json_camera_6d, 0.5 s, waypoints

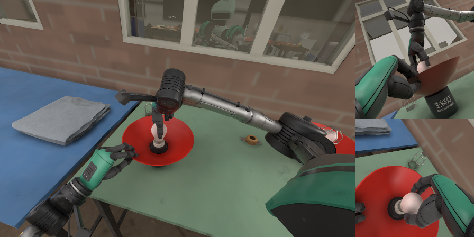R -65 33 491, -8 80 59, -22 -59 78, 50, tips 15 13 124, 25 77 125, 6 79 126, -10 41 57, -22 41 52. L -142 117 449, 57 -7 82, -26 93 26, 0, tips 15 -43 123, 24 -51 125, 6 -54 124, -10 -43 56, -22 -42 51. Base. Head -32 28. Camera 489, 9 -80 -59
{"right": {"position": [-0.065, 0.033, 0.491], "rotation": [-0.973, 0.066, -0.223, -0.217, -0.593, 0.776], "gripper": 0.050, "thumb": [0.015, 0.013, 0.124], "index": [0.025, 0.077, 0.125], "middle": [0.006, 0.079, 0.126], "ring": [-0.010, 0.041, 0.057], "little": [-0.022, 0.041, 0.052]}, "left": {"position": [-0.142, 0.117, 0.449], "rotation": [0.782, 0.357, -0.511, -0.257, 0.931, 0.259], "gripper": 0.000, "thumb": [0.015, -0.043, 0.123], "index": [0.024, -0.051, 0.125], "middle": [0.006, -0.054, 0.124], "ring": [-0.010, -0.043, 0.056], "little": [-0.022, -0.042, 0.051]}, "base": [0.000, 0.000, 0.000], "head": [-0.553, 0.494]}

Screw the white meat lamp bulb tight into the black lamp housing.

{"right": {"position": [-0.065, 0.033, 0.491], "rotation": [-0.411, 0.511, -0.755, -0.909, -0.297, 0.293], "gripper": 0.067, "thumb": [0.015, 0.006, 0.124], "index": [0.024, 0.087, 0.125], "middle": [0.006, 0.087, 0.126], "ring": [-0.010, 0.040, 0.065], "little": [-0.021, 0.040, 0.057]}, "left": {"position": [-0.141, 0.117, 0.449], "rotation": [0.783, 0.358, -0.508, -0.254, 0.931, 0.264], "gripper": 0.001, "thumb": [0.023, -0.079, 0.102], "index": [0.016, -0.025, 0.110], "middle": [0.004, -0.033, 0.110], "ring": [-0.011, -0.042, 0.056], "little": [-0.022, -0.042, 0.051]}, "base": [0.000, 0.000, 0.001], "head": [-0.552, 0.494]}
